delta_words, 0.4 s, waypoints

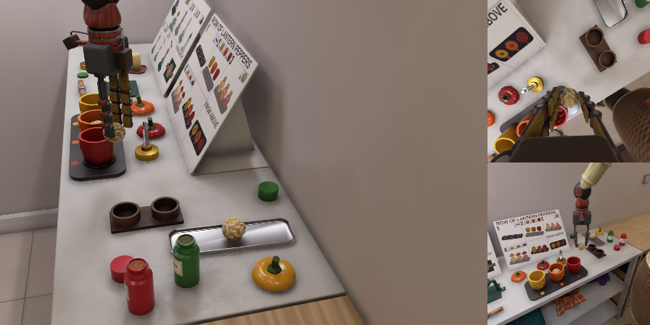R -255 481 939, 1 100 -1, -29 0 -96, 41. Camera 630, 2 52 85, 100 -4 0

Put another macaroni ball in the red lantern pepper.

R left 50 down 3 away 55 tipleft 1 close 8
